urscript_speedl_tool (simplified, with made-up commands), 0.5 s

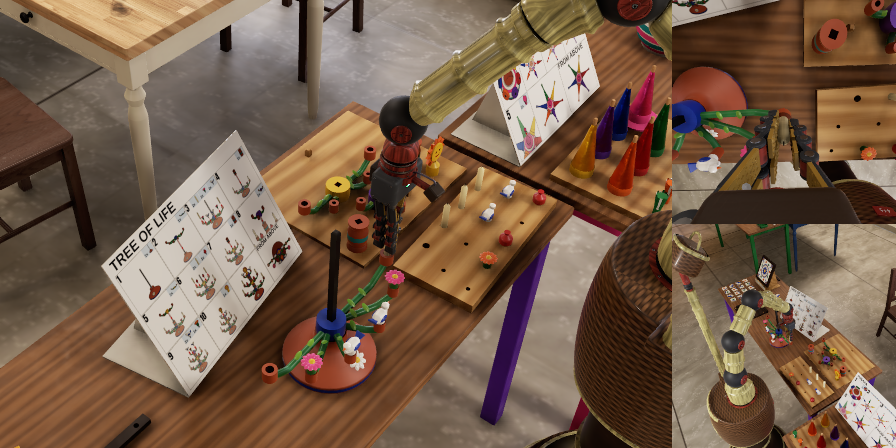R 146 1214 1243, -1 100 1, 59 0 80, 12. Base. Camera 1387, 3 69 72, 100 -4 0

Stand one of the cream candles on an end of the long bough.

speedl(in_tool([0.000, 0.000, 0.000, 0.00, 0.00, 0.00]), a=5)
rq_move(207)
set_base([0.000, 0.000, 0.000])
